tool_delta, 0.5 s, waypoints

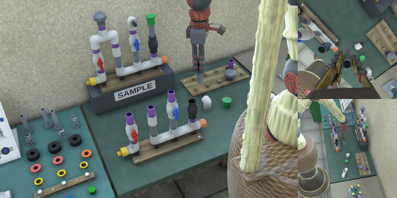R 128 803 1119, 1 100 1, 30 -1 95, 24. Base. Camera 1087, -6 65 76, 100 9 0

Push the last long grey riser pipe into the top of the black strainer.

R507404490502500500476 B500500500
